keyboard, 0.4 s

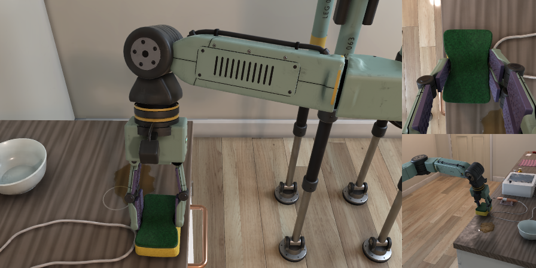R -68 527 403, -2 91 -42, -100 0 5, 51. Camera 582, 0 67 74, 100 0 0

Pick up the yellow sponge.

> a29 r21 w48 e13 x1
